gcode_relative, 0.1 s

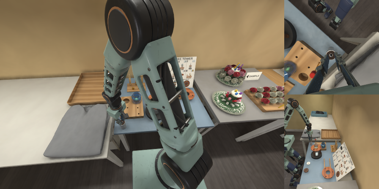R 319 248 116, 0 0 -100, -84 54 0, 24. Base. Camera -3 129 762, 64 -5 -76, -8 -100 0

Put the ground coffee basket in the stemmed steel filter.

G91 G1 X0.0 Y0.0 Z0.0 A0.0 B0.0 C0.0 S60.4
